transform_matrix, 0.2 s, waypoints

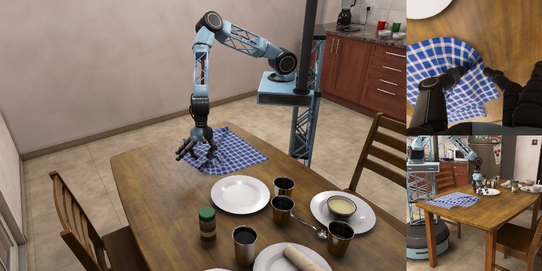R 406 580 93, 2 2 -100, 92 38 3, 40, tips 0 -33 176, 30 125 157, 0 31 178, -30 125 157. Camera 0 1835 968, 26 -83 -50, -96 -27 -5
matrix: -0.384 0.923 0.021 0.406 0.923 0.384 0.019 0.580 0.009 0.026 -1.000 0.093; gripper: 0.040; thumb: 0.000 -0.033 0.176; index: 0.030 0.125 0.157; middle: 0.000 0.031 0.178; ring: -0.030 0.125 0.157

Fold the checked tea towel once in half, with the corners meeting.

matrix: -0.218 0.976 0.025 0.431 0.976 0.218 0.015 0.560 0.009 0.027 -1.000 0.095
